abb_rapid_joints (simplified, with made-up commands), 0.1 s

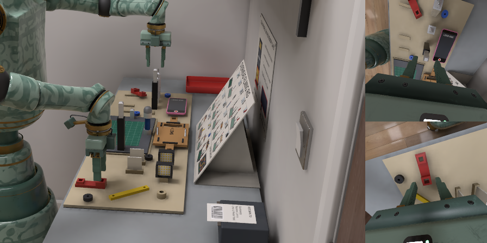R joints 68 65 -88 110 95 -86 74, 399 -332 58, 0 0 -100, 3 100 0, 47. L joints 75 49 -67 98 119 -121 -3, 493 277 193, 0 0 -100, 100 1 0, 42. Torso joints 357. Base. Camera 656 -1549 741, -3 92 -39, 100 5 4
T_ROB_R: MoveAbsJ [67.7,65.3,-87.8,110.1,94.9,-86.0,74.3], v10, fine, tool0;
T_ROB_R: g_MoveTo 47.4;
T_ROB_L: MoveAbsJ [75.0,49.2,-67.3,98.0,119.1,-121.4,-2.6], v10, fine, tool0;
T_ROB_L: g_MoveTo 42.4;
Set_torso [357.3];
Set_base [0.0,0.0,0.0];

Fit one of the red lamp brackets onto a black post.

T_ROB_L: MoveAbsJ [71.4,48.6,-66.2,97.3,115.2,-119.1,-4.7], v150, fine, tool0;
Set_base [0.0,0.1,0.0];
